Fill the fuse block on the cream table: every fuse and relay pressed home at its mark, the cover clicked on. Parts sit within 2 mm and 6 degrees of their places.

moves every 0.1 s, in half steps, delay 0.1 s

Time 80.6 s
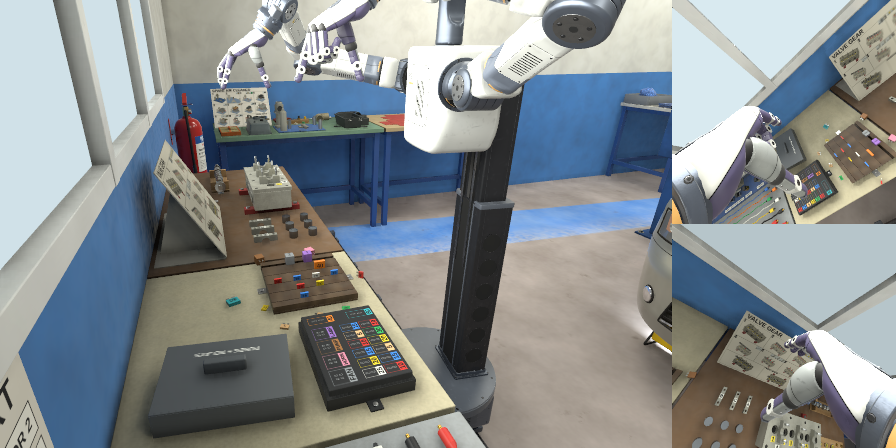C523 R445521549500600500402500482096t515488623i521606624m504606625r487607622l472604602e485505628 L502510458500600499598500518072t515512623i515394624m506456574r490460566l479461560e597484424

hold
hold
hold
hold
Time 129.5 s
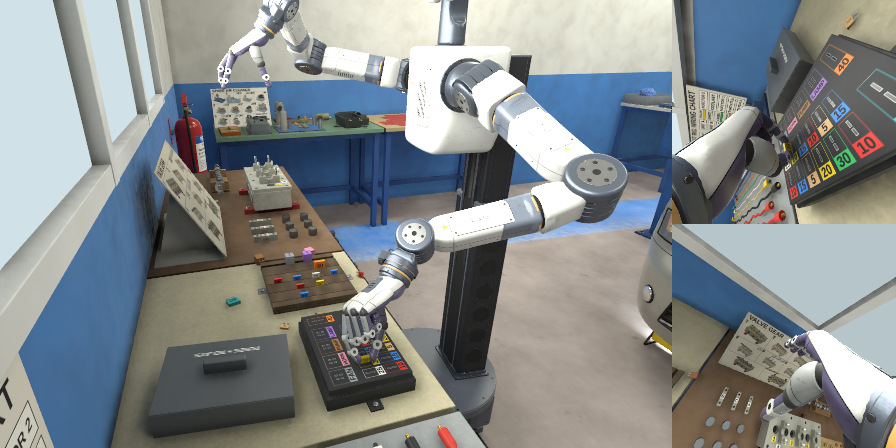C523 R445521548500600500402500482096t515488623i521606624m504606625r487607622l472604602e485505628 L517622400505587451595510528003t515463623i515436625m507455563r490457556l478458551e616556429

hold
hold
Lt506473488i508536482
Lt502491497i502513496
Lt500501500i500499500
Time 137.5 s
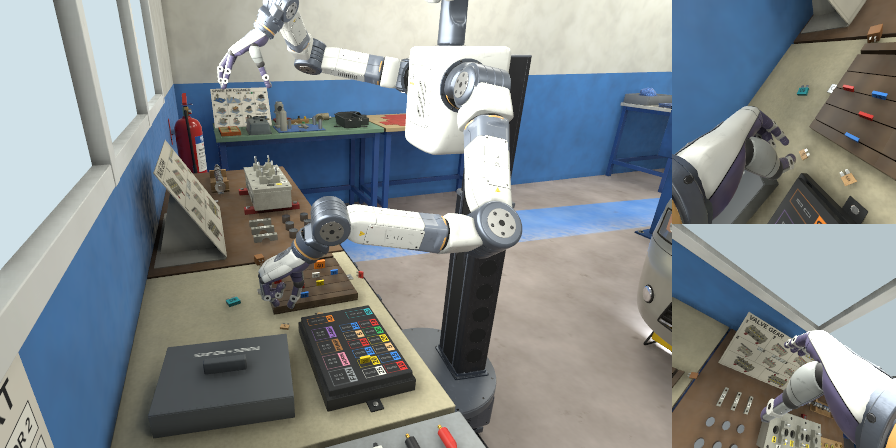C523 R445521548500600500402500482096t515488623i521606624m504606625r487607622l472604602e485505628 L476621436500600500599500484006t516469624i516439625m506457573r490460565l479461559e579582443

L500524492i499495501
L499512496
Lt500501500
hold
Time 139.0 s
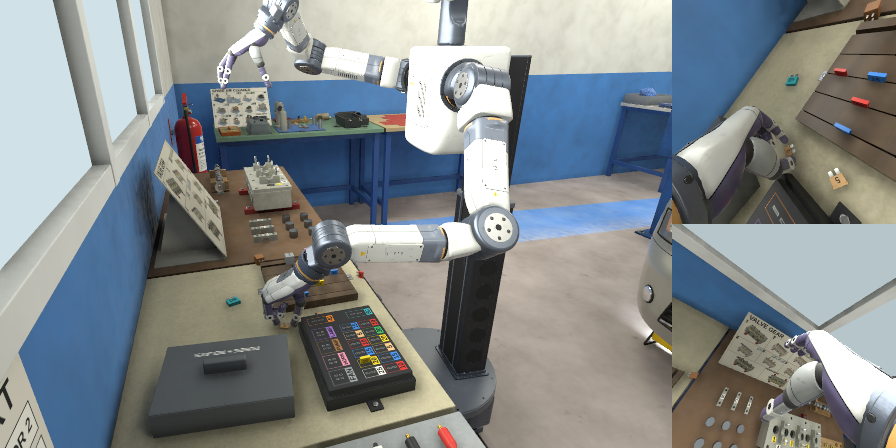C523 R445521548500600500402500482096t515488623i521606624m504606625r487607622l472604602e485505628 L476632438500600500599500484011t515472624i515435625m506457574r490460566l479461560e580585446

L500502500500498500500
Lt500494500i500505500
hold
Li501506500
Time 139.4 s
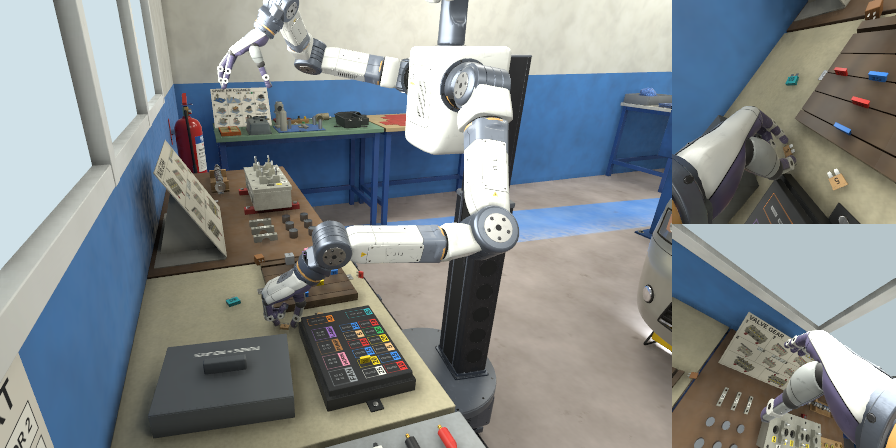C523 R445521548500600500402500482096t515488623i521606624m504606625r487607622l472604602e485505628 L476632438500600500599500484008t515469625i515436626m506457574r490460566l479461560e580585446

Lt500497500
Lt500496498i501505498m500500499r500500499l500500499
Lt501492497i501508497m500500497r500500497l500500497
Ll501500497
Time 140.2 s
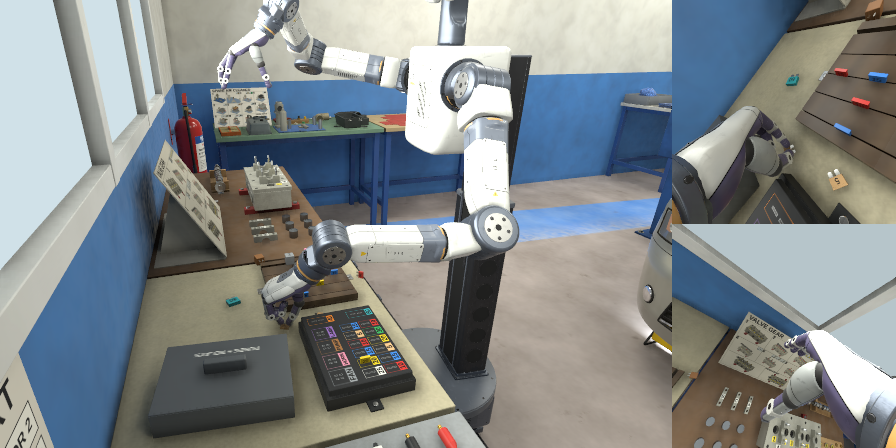C523 R445521548500600500402500482096t515488623i521606624m504606625r487607622l472604602e485505628 L476631438500600500599500485000t516462623i516444624m506456570r490460562l479460556e580585446

L500496498t500494499i500505498m500500497r500500497l500500498
L500496500m500500497l501499498
Li501505498m500500497r500499498l501499498
Lm500500497r500499498l500499498
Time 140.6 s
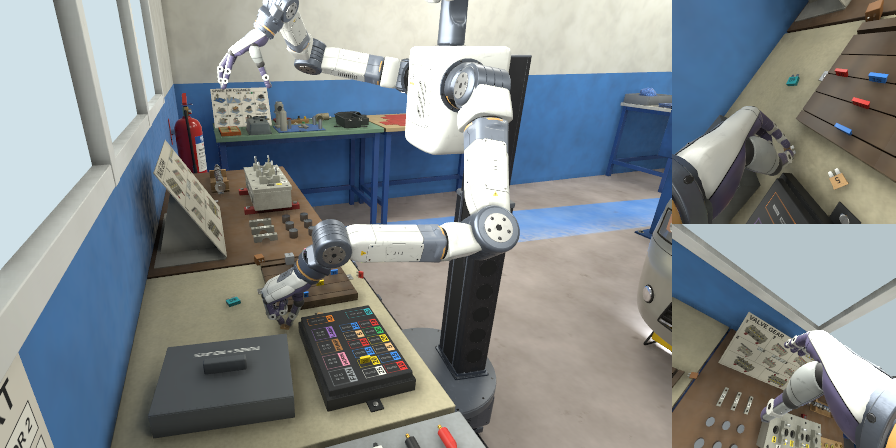C523 R445521548500600500402500482096t515488623i521606624m504606625r487607622l472604602e485505628 L476631438500600500599500484000t515462623i516445624m506456566r490460559l479460553e580585446

hold
Lm500499498r499499499
L500496500r499499499l500499499
L500484500500498500500
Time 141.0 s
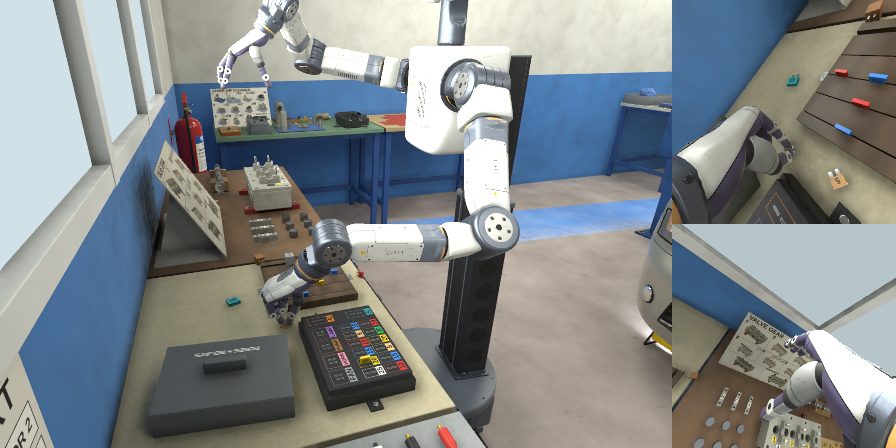C523 R445521548500600500402500482096t515488623i521606624m504606625r487607622l472604602e485505628 L476631438500600500599500484000t515462623i517445624m507455563r490459557l478459552e580585446

L500468498500494500500
L508452494500484500500r500498499
L517442488500474500500
L542450469500464500500
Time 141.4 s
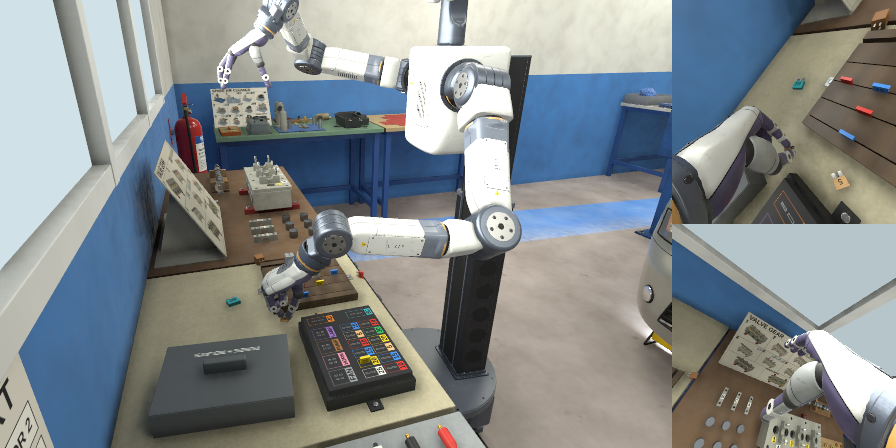C523 R445521548500600500402500482096t515488623i521606624m504606625r487607622l472604602e485505628 L477623437500600500600500492000t515462623i517445624m507455563r490457556l478458551e583584444

L566466450500456500500e562500500
L588482435500450500500e578504509
L597494429500446500500e580506517
L603500422500444498500e579506523
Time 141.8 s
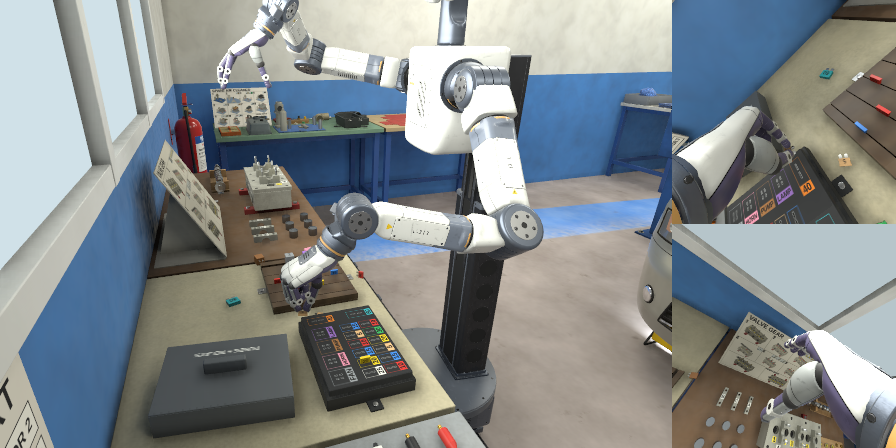C523 R445521548500600500402500482096t515488623i521606624m504606625r487607622l472604602e485505628 L492617427499600500597501524000t515462623i517445624m507455563r490457556l478458551e597584445

L603502422500444498500
L598502425500446498500
L593502430500448500500
L583502436498452500500
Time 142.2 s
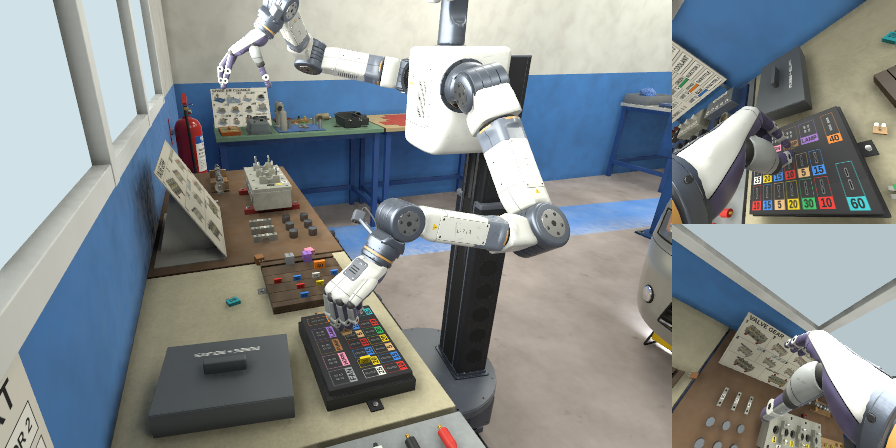C523 R445521548500600500402500482096t515488623i521606624m504606625r487607622l472604602e485505628 L512616411499600500580500560000t515462623i517445624m507455563r490457556l478458551e610586451

L576502442499458498500
L566504450500464498500
L558506456500468498500
L548508464500472498500
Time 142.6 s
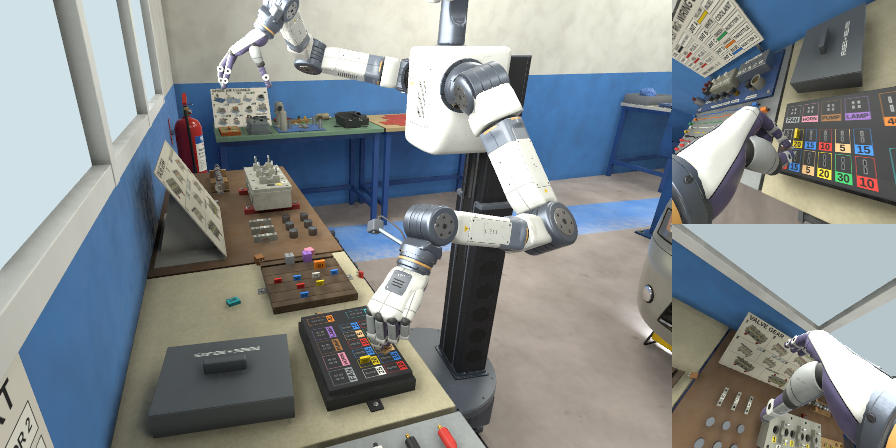C523 R445521548500600500402500482096t515488623i521606624m504606625r487607622l472604602e485505628 L527617399499600500560500580000t515462623i517445624m507455563r490457556l478458551e615587456

L538512472498478500500
L520518484498488500500
L507520496500494500500
L500512500t501498499i500502499m500500502r500501502l500501501
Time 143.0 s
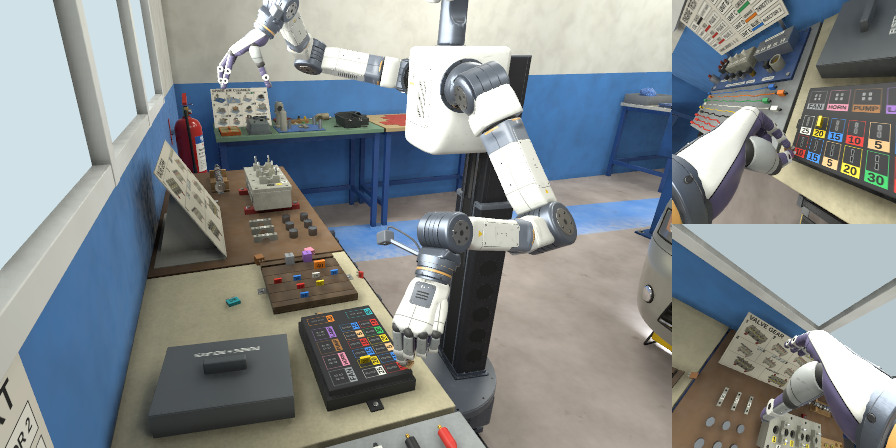C523 R445521548500600500402500482096t515488623i521606624m504606625r487607622l472604602e485505628 L534620394499600500549501587000t515462623i517445624m507455563r490457556l478458551e616588458

Lt501504500i499496500m500501507r500501504l501501503
Lt500508501i498492501m500501506r500504507l501503506
L500500500m500501508r500502508l501502507
Li499495501r500501505
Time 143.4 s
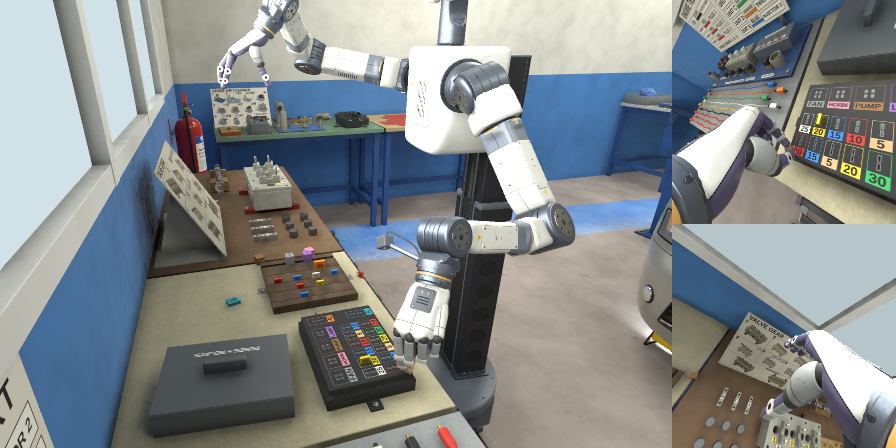C523 R445521548500600500402500482096t515488623i521606624m504606625r487607622l472604602e485505628 L534621394499600500548500588004t515467624i516439625m507456569r490460561l479461556e616588458

L500502500501500502500t500506500i500494500r500499503
L505504497510500519500m500500502r500500501l500500501
L509506496520498536500r500500501
L514506495524498545500
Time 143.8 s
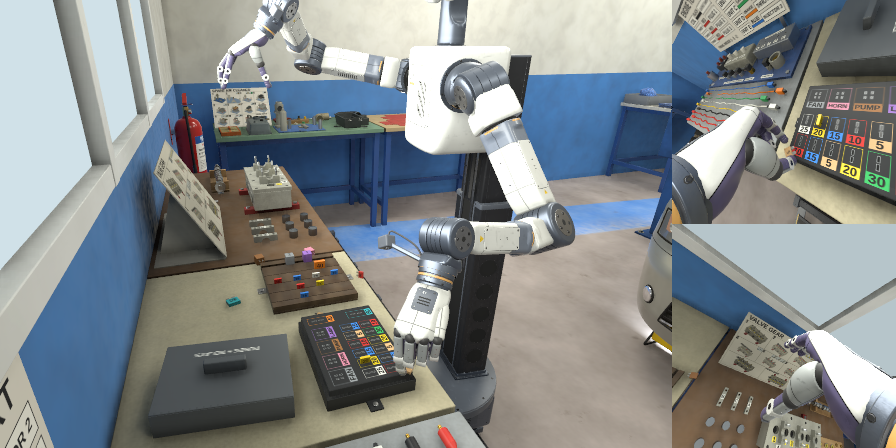C523 R445521548500600500402500482096t515488623i521606624m504606625r487607622l472604602e485505628 L534621394491599505548500588014t515473624i515433625m507457574r490460566l479461559e617589461

L514506495525496549500
L512508495525496549500
L512508495523496549500
L512508495522496546500
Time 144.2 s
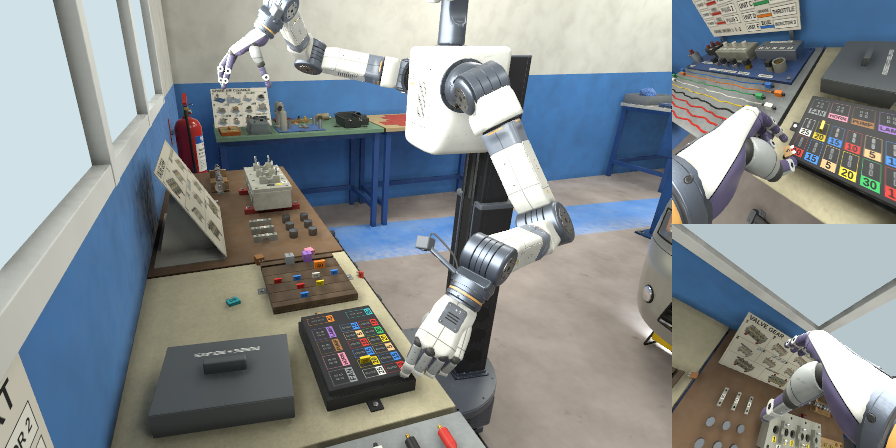C523 R445521548500600500402500482096t515488623i521606624m504606625r487607622l472604602e485505628 L535622394458588522546500589015t515474624i515432625m507457574r490460566l479461559e621591467

L512508495519498540500
L507506498514498528500
L502502499506498516500
L498500500502500507500
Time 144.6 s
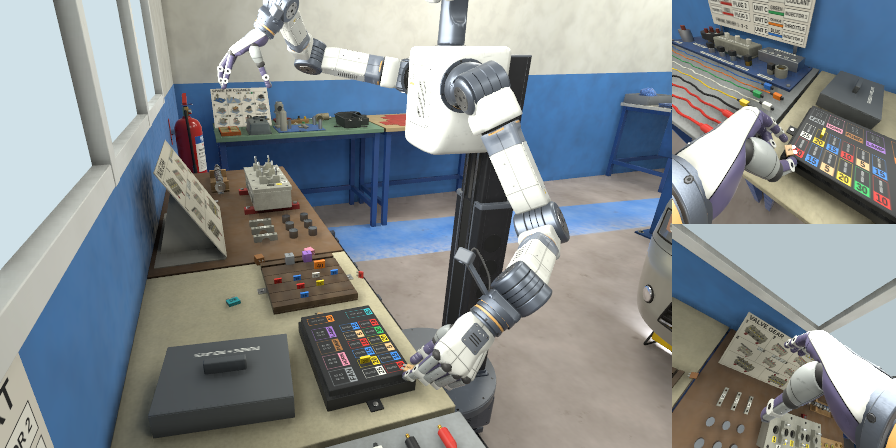C523 R445521548500600500402500482096t515488623i521606624m504606625r487607622l472604602e485505628 L536623393438572531544501590015t515474624i515432625m507457574r490460566l479461559e620593471

hold
L500500500
hold
hold
L502506499509504514500
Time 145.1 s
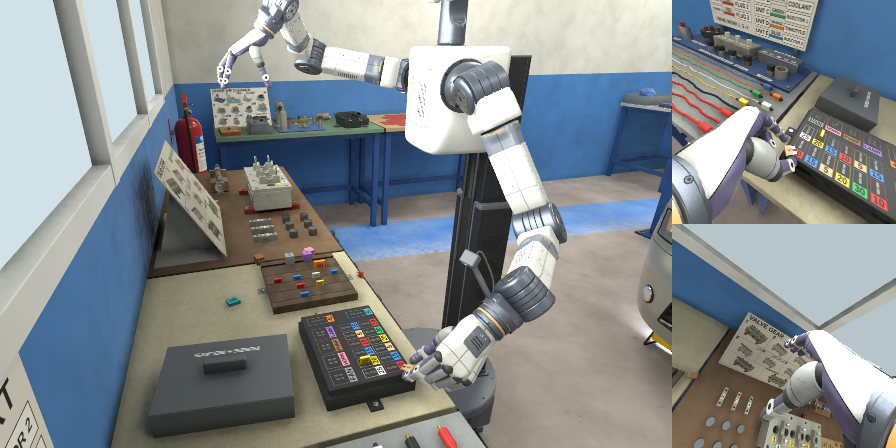C523 R445521548500600500402500482096t515488623i521606624m504606625r487607622l472604602e485505628 L536623393437571531545501589015t515474624i515432625m507457574r490460566l479461559e620593470

L504510499516506528500
L505512497520508536500
L505512497519508533500
L503506497513506522500
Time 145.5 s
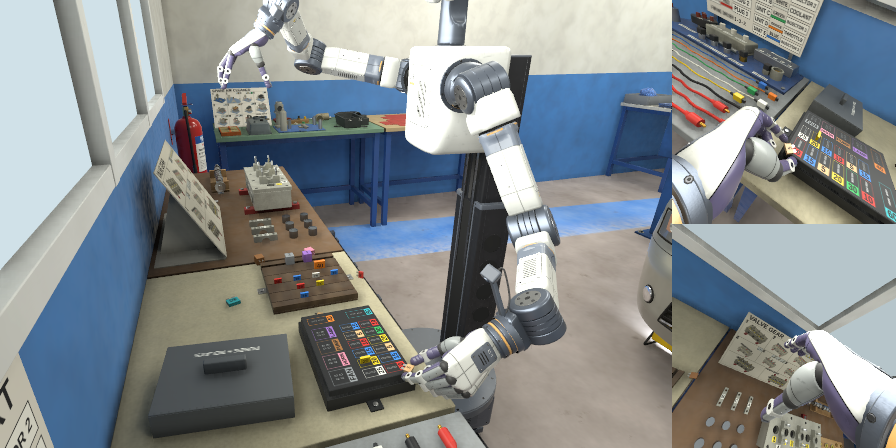C523 R445521548500600500402500482096t515488623i521606624m504606625r487607622l472604602e485505628 L536624393425551542549500587015t515474624i515432625m507457574r490460566l479461559e614594469

L500502498504502509500t500496500i500503500
hold
Lt500496500i500503500
Lt500496500i500503500
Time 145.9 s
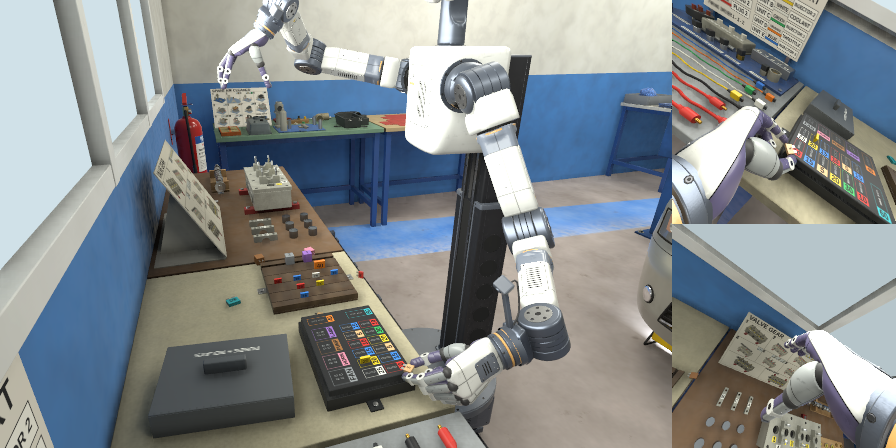C523 R445521548500600500402500482096t515488623i521606624m504606625r487607622l472604602e485505628 L536624393423547544550500587010t515470624i516435625m507457574r490460566l479461559e613595469

Li500503500
Lt500497500i500503500
Lt500500499i499500500
Lt501492498i501507498m500500498r500500499l500500499
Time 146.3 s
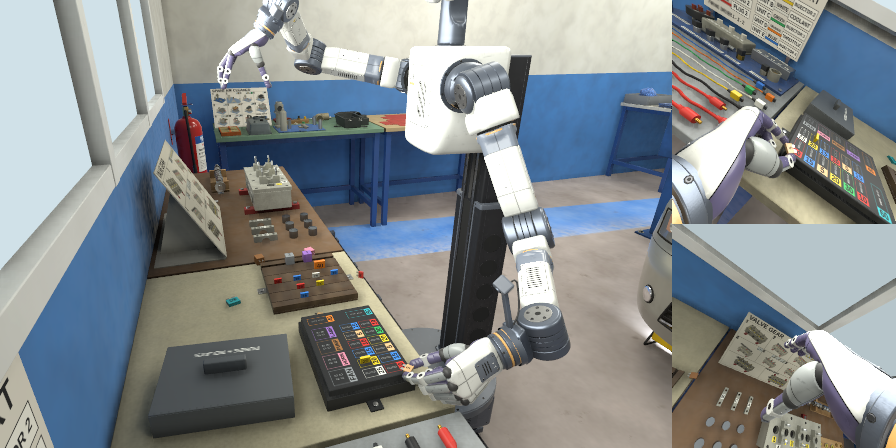C523 R445521548500600500402500482096t515488623i521606624m504606625r487607622l472604602e485505628 L536624393424547544550500587007t515468624i515436625m507457574r490460566l479461559e613595469

Lt501485495i502515495m500500497r500500497l501500497
Lt502480493i504520492m500500497
Li503519493m500500497r500500497l501499497
Lm500500497r500500497l501500497
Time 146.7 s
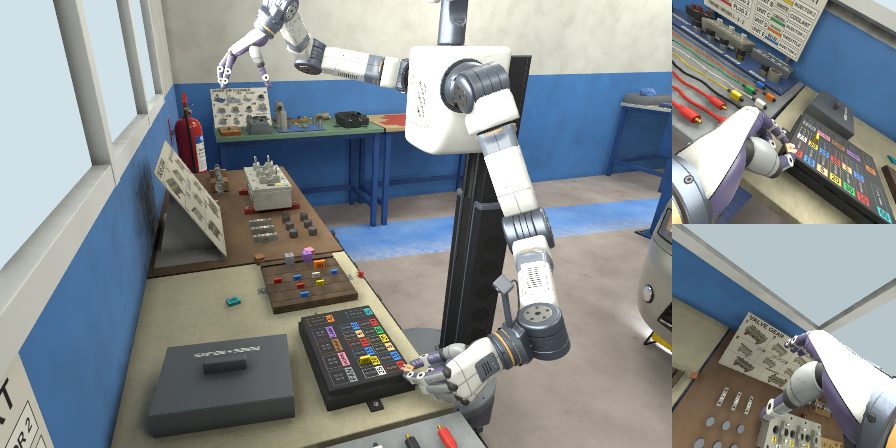C523 R445521548500600500402500482096t515488623i521606624m504606625r487607622l472604602e485505628 L536624393424547544550500587004t515467624i516438625m507457571r490460563l479461556e613595469

Lm500500497l500500498
Lm500500497r500500497l500500498
Lm500500497l500500498
Lm500500497r500499497l500499498
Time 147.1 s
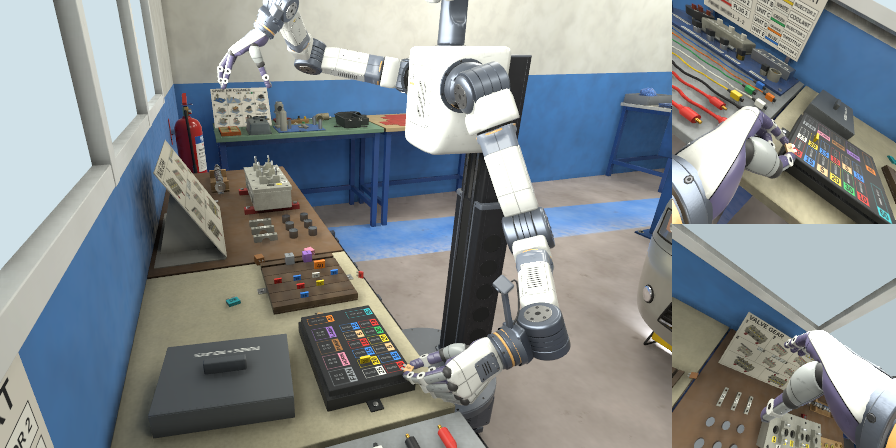C523 R445521548500600500402500482096t515488623i521606624m504606625r487607622l472604602e485505628 L536624393424547544550500587004t515466624i515438625m507456567r490460559l479461554e613595469

L500492500499502498500
L500480502498504493500m500500497r500499498l500499499
L495470503488510481500
L488468507477520466500
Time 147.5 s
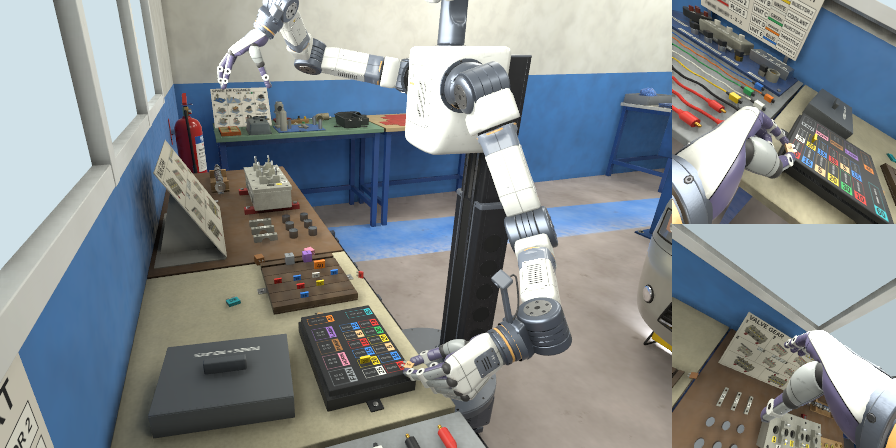C523 R445521548500600500402500482096t515488623i521606624m504606625r487607622l472604602e485505628 L536621394428553545553500585004t515466624i515438625m507456564r490459557l479460552e616593467

L482470514467526457500m499499499r499499499l500499499
L479476520462528454500
L476482521461528456500
L476486523458528459500
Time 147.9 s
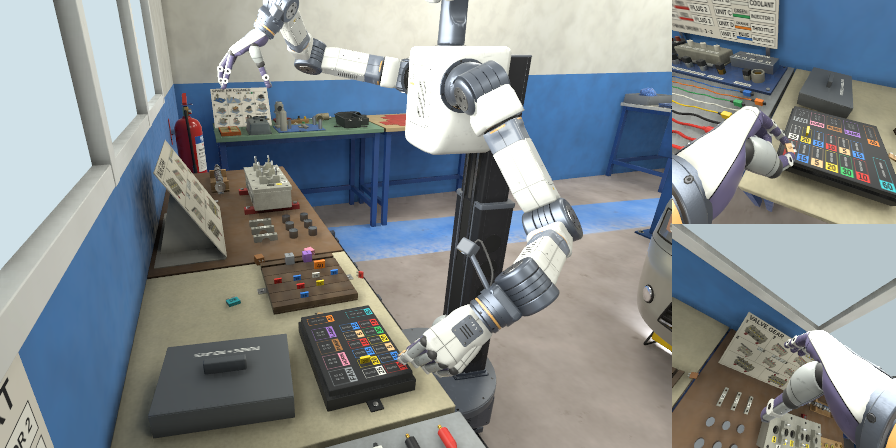C523 R445521548500600500402500482096t515488623i521606624m504606625r487607622l472604602e485505628 L533617397458582538568501573005t515466624i515438625m506455563r490458556l478459551e622585459

L475490527456528461500
L475492529454528462500
L475492529451528466500
L476496529450528469500
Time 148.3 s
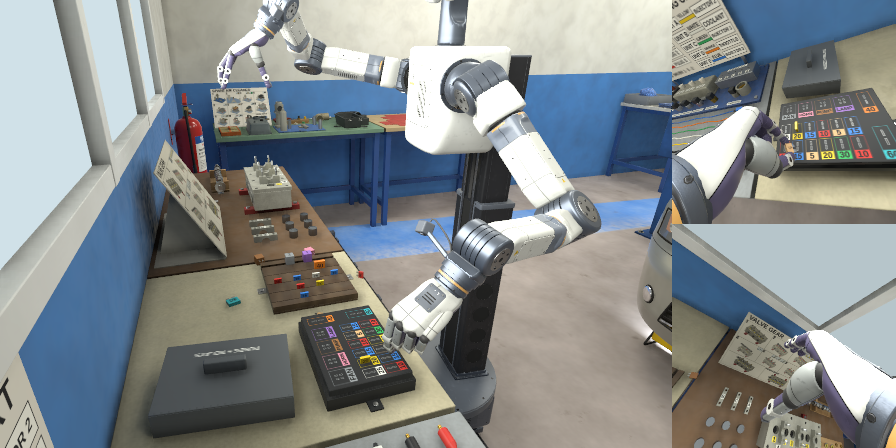C523 R445521548500600500402500482096t515488623i521606624m504606625r487607622l472604602e485505628 L529616401488598512582503557005t515466624i515438625m506455563r490458556l478459551e624580452

L478498530449526471500
L478498532447526473500
L478500530446526475500
L480504530445526479500
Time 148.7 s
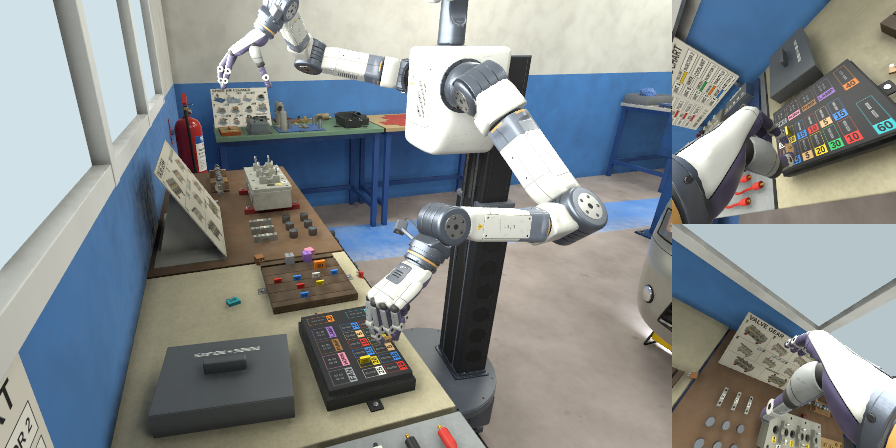C523 R445521548500600500402500482096t515488623i521606624m504606625r487607622l472604602e485505628 L526616406506597475592504539005t515466624i515438625m506455563r490458556l478459551e624578450

L484508525454522485500
L490514514473514492500
L497514505488506497500
L500510500496502499500
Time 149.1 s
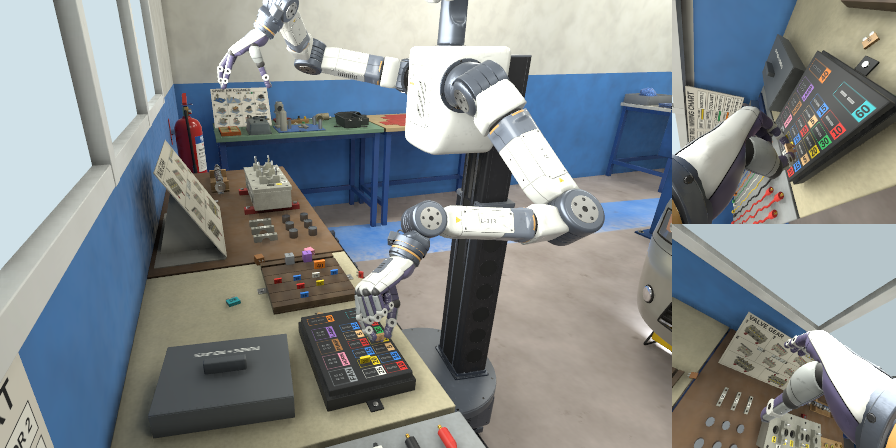C523 R445521548500600500402500482096t515488623i521606624m504606625r487607622l472604602e485505628 L523618409509588453596505528005t515466624i515438625m506455563r490458556l478459551e624579452

L500506500
hold
hold
Lt500482494i503519493r500499499
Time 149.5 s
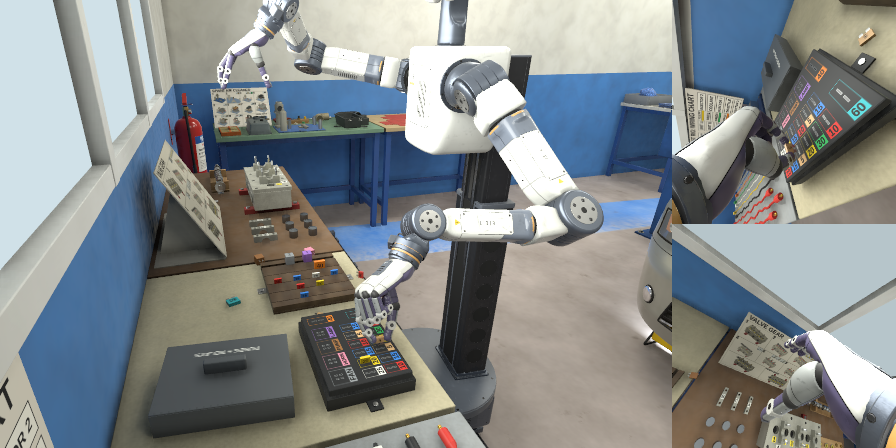C523 R445521548500600500402500482096t515488623i521606624m504606625r487607622l472604602e485505628 L523618409509588453596505528005t515466624i515438625m506455563r490458556l478459551e624580452

hold
L502500500498500500500
Lt502481493
L500500500500500500500
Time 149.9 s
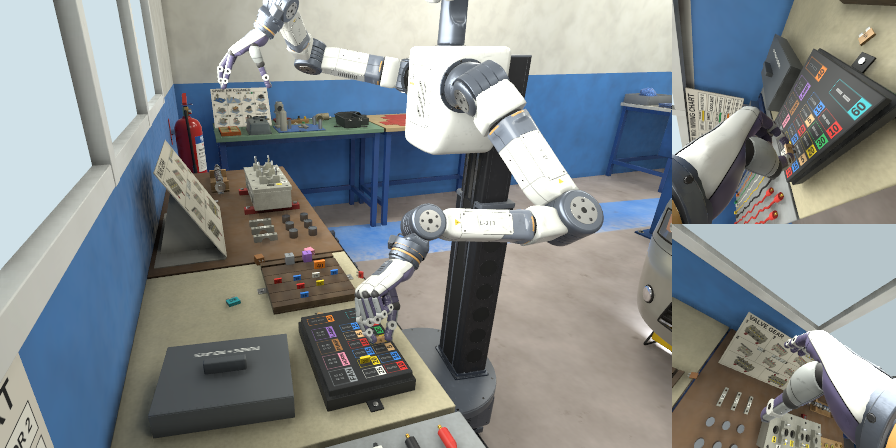C523 R445521548500600500402500482096t515488623i521606624m504606625r487607622l472604602e485505628 L524618409509587452596505528005t513467624i515439625m506455563r490457556l478459551e624580452

hold
hold
L502506500499494504500
L502512500498488508500
L502512500
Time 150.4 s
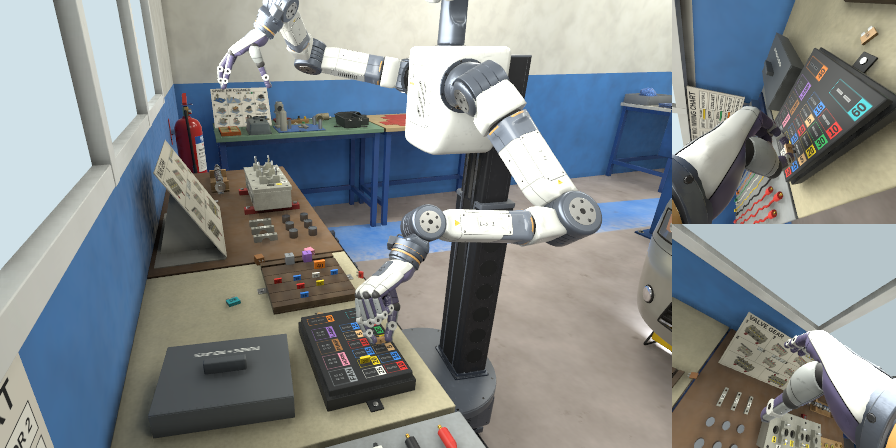C523 R445521548500600500402500482096t515488623i521606624m504606625r487607622l472604602e485505628 L524620409509587452595508532005t513467624i515439625m506455563r490457556l478459551e624582455

L500508500t504481493
hold
L500504500
hold
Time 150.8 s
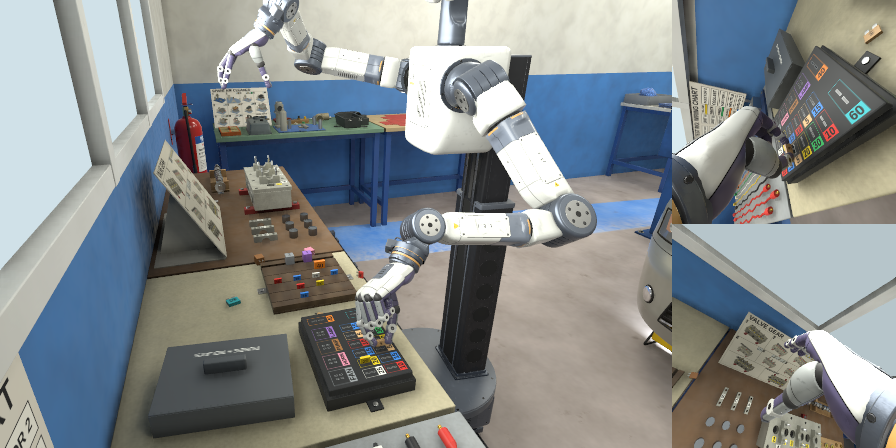C523 R445521548500600500402500482096t515488623i521606624m504606625r487607622l472604602e485505628 L524620409509587452594509533005t514466624i515438625m506455563r490457556l478459551e623583456

hold
L502504500500500502500t505471487i505528487
L504506501t507462480i508537479
L500508498501500496500t507461479
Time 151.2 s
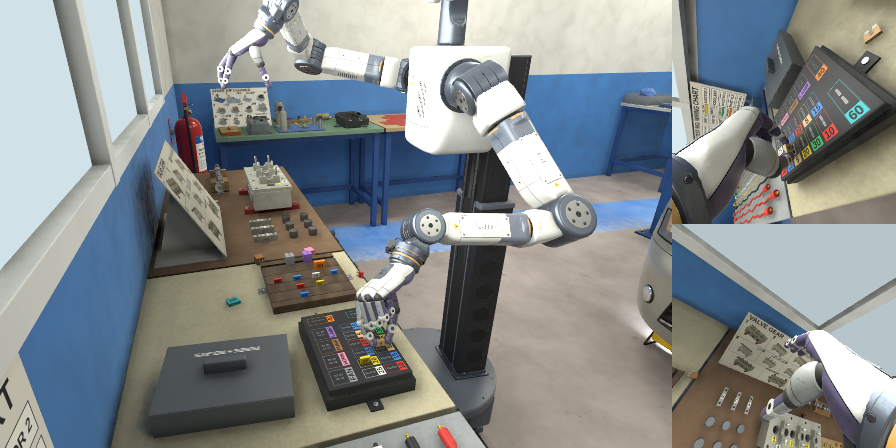C523 R445521548500600500402500482096t515488623i521606624m504606625r487607622l472604602e485505628 L524620409508587452594510533004t514465623i516438625m506455563r490457556l478459551e624583457

L499508498502500490500i507538478
hold
L500508498500500498500
L508510502497500514500
